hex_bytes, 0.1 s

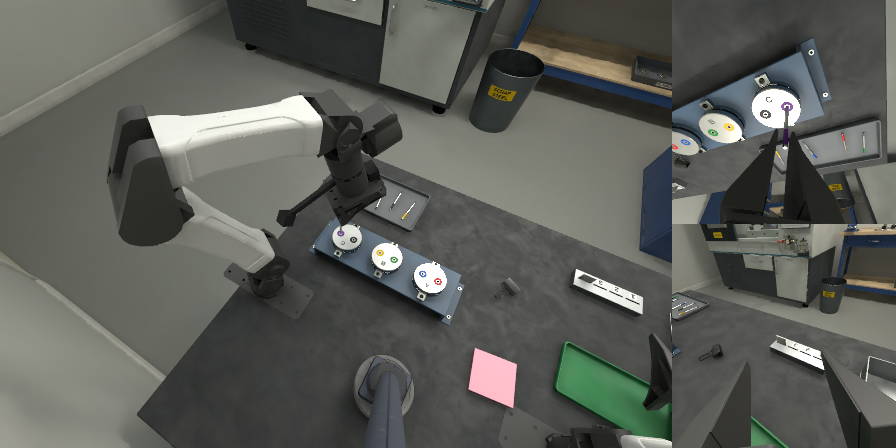R 542 505 125, -5 27 96, 99 -14 9, 75. L 11 522 362, 23 97 10, -39 0 92, 14. Camera 633, 0 83 56, 100 0 0

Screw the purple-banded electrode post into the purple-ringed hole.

8008008008008008000007FF7F98007667FA57FD11
